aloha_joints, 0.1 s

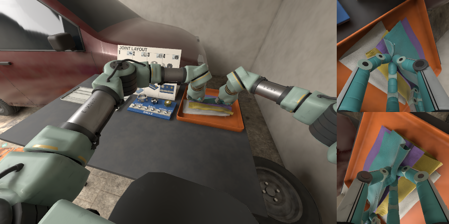R joints 92 17 -94 70 -138 78 34, 731 -90 64, 56 3 -83, -82 -5 -56, 5, tips 0 -9 147, 9 7 147, -9 7 147. L joints 96 14 -101 76 -138 81 49, 703 59 73, 57 3 -82, 82 4 57, 4, tips 0 8 147, 9 -6 148, -9 -6 147. Torso joints 242. Base. Head 18 42. Camera 107 26 484, 70 23 -67, 31 -95 0
[1.683, 0.249, -1.758, 1.323, -2.415, 1.422, 0.848, 0.03, 0.000, 0.008, 0.147, 0.009, -0.006, 0.148, -0.009, -0.006, 0.147, 1.599, 0.303, -1.641, 1.216, -2.402, 1.358, 0.592, 0.04, 0.000, -0.009, 0.147, 0.009, 0.007, 0.147, -0.009, 0.007, 0.147, 0.242, 0.000, 0.000, 0.000, 0.314, 0.732]

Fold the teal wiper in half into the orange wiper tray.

[1.676, 0.272, -1.777, 1.415, -2.508, 1.417, 0.951, 0.00, 0.000, 0.004, 0.145, 0.009, -0.005, 0.147, -0.009, -0.005, 0.147, 1.587, 0.332, -1.651, 1.302, -2.484, 1.339, 0.685, 0.00, 0.000, -0.005, 0.145, 0.008, 0.005, 0.147, -0.008, 0.005, 0.147, 0.242, 0.000, 0.000, 0.000, 0.314, 0.732]
